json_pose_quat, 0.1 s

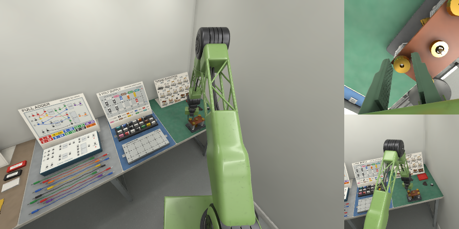R 827 11 90, 9 -1 -100, -12 -99 0, 32. Base. Head -1 44. Camera 22 193 919, 72 -1 -69, -2 -100 0
{"arm": {"position": [0.827, 0.011, 0.090], "rotation": [0.003, 0.997, -0.062, 0.046], "gripper": 0.032}, "base": [0.000, 0.000, 0.000], "head": [-0.020, 0.760]}

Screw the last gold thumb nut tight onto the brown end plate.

{"arm": {"position": [0.827, 0.012, 0.090], "rotation": [-0.002, 0.997, 0.060, 0.042]}, "head": [-0.023, 0.760]}
